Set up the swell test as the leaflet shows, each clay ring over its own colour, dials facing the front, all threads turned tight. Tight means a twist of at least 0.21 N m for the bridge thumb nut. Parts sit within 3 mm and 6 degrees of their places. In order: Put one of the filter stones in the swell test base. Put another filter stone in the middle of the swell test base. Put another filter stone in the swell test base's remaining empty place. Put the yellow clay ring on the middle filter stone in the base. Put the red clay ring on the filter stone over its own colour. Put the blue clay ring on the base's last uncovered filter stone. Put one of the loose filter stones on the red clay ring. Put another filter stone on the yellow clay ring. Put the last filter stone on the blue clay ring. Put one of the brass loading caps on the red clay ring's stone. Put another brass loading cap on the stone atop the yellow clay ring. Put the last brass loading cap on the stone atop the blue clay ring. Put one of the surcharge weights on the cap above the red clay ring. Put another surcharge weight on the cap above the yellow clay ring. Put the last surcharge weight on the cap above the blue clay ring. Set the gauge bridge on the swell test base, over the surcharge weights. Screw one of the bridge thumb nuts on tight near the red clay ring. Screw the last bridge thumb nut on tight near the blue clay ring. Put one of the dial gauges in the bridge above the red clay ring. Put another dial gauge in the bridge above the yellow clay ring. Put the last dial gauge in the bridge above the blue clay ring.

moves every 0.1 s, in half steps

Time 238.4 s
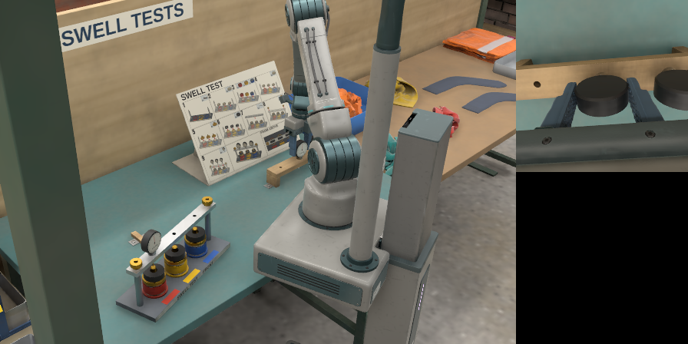C532 R540762708500600500572500569055e533631658

R500474500
R500446500
R500426500
R498420496
R489420485
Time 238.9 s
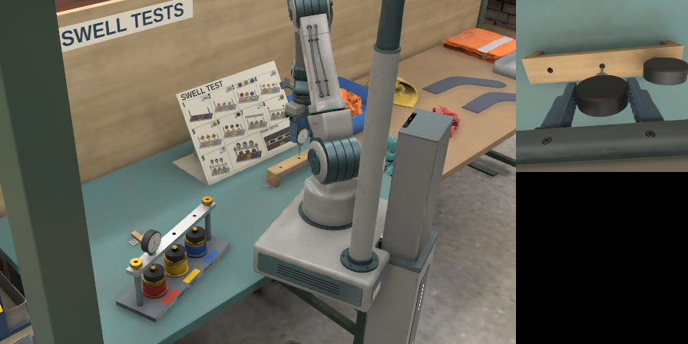C532 R539747708500600500572500569055e534624650

R477424466500498500500
R458440435500496500500
R444454413500494500500
R435466399500494500500
R433472395498494500500
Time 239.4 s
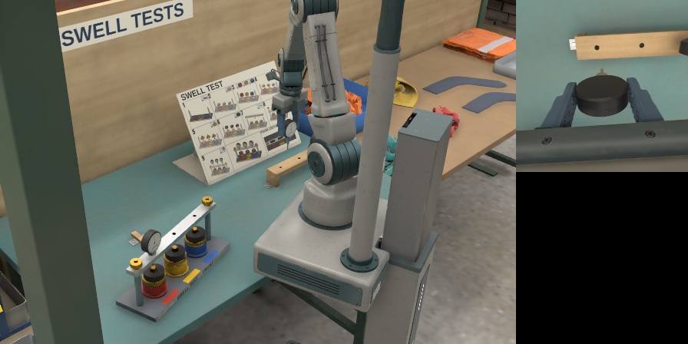C532 R527734689500600501569499572055e536614629

R431478396498494500500
R431480396498492500500
R431478396500492500500
R433478395500492500500
R433478395500494500500
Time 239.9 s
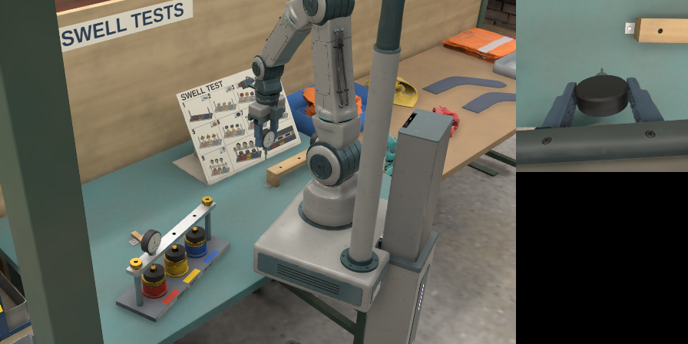C532 R511729665500600501565499576055e541608611

R431480396498494500500
R431478396498494500500
R431480396498494500500
R431478396498492502500
R431480396498492500500
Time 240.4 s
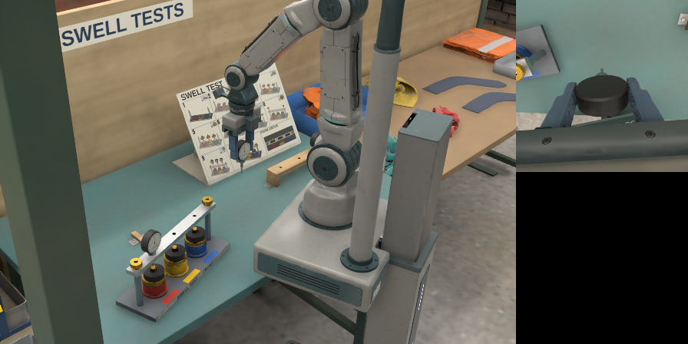C532 R492724637500600501560499580055e547607601

R431478396500492500500
R429478394500494500500
R429478394498494502500
R429480396498494500500
R429480396498492500500
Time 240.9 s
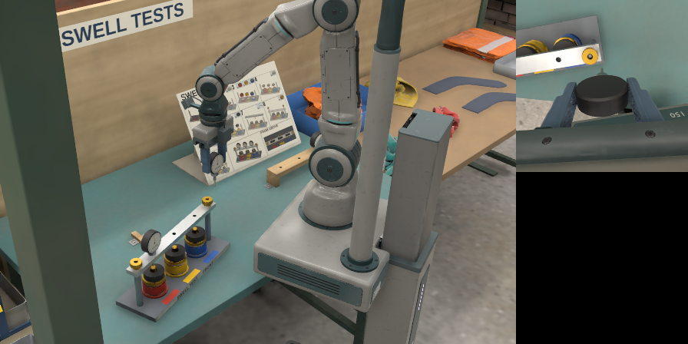C532 R475719610500600501556499583055e545607599

R429480394498492500500
R429486394498492502500
R431496396498494500500
R431516400498494500500
R440536409498494500500
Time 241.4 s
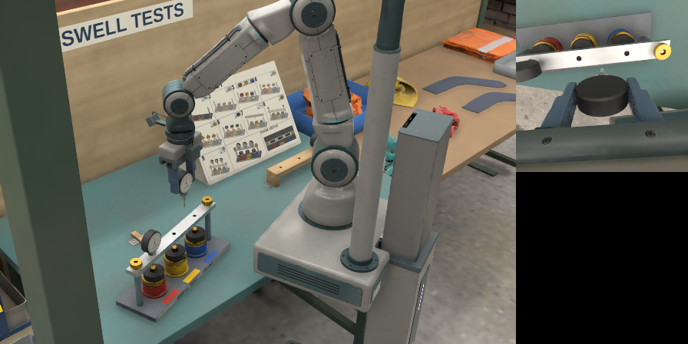C532 R459717587500600501551499586055e530609598

R458552437
R479554468
R493536491
R500514500
hold
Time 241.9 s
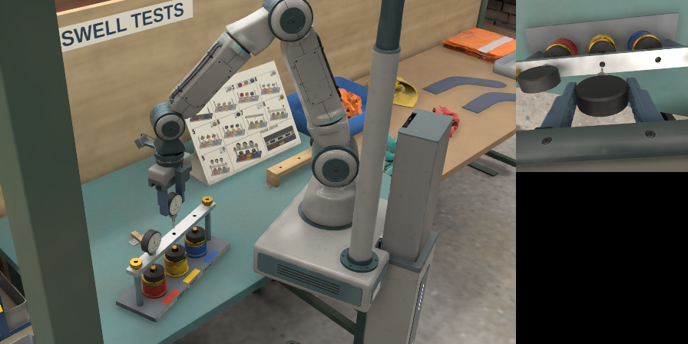C532 R453727578500600500549500587055e518613597

hold
hold
hold
R498512500
R498526500
R500536500
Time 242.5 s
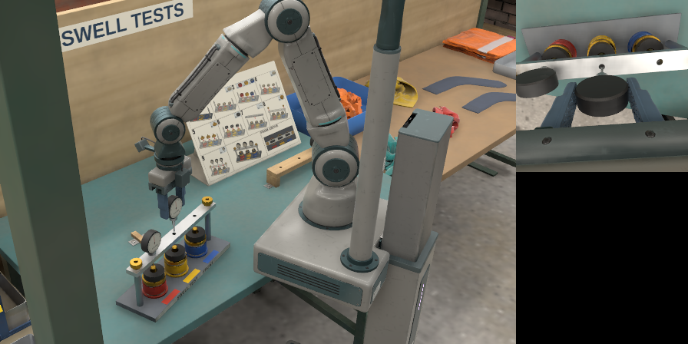C532 R453731578500600500549500587055e516613597

R500534500
R500528500
R500522500
R500518500
R502518500
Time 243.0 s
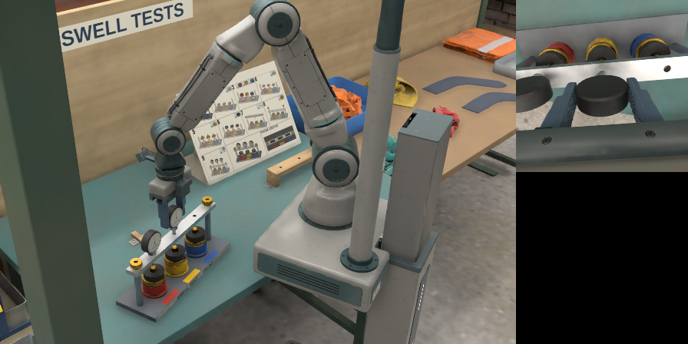C532 R453737578500600500549500587055e512616597

R500518500
R500518500
R500514500
R500510500500500502511
hold
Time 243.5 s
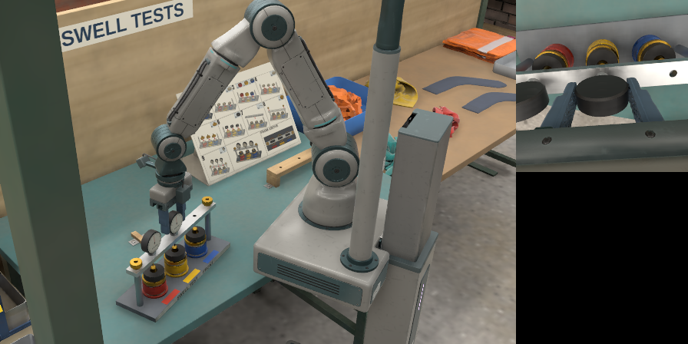C532 R453741578499600500549500587066e509617597

hold
hold
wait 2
R502470500
R502440504
R514412517
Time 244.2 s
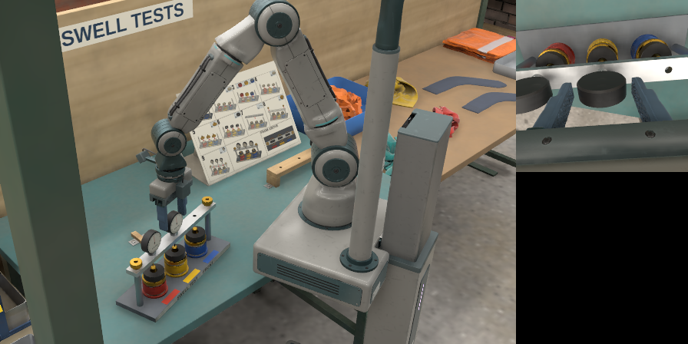C532 R453738578499600500549500587066e513615597

R527408538500502498500
R546430566500504498500
R562462591500506500500
R571490604500506500500
R573504606502506500500
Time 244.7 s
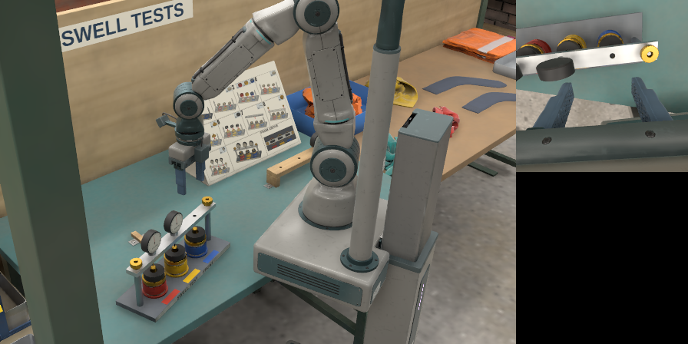C532 R465721595499600500552500585066e535608599

R573512606502506498500
R573516606500506498500
R573516606500506500500
R573518606500506500503
R571516606502506500500
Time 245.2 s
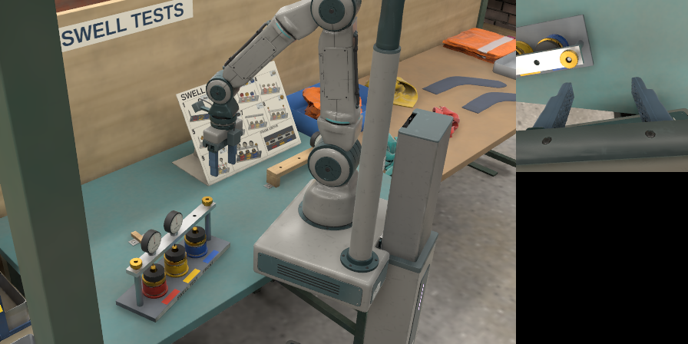C532 R484725622499600500557501582068e545607600

R571516606502506498500
R573516606502506498500
R573516606502506500500
R573518606502506500500
R571518606502506498500
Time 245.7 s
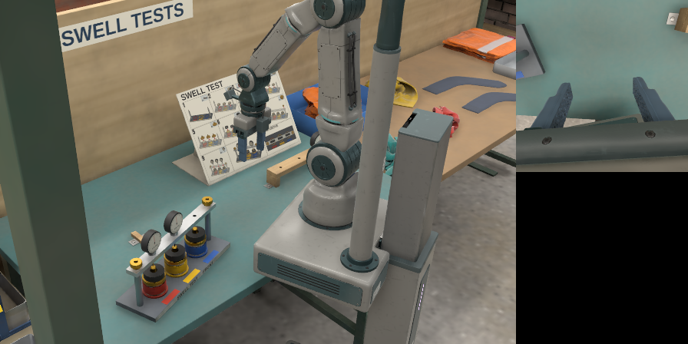C532 R503729648499600500561500579069e546607604

R572516608500506498500
R572516608500506500500
R574518608502508500500
R574518608502508498500
R572516608502506498500
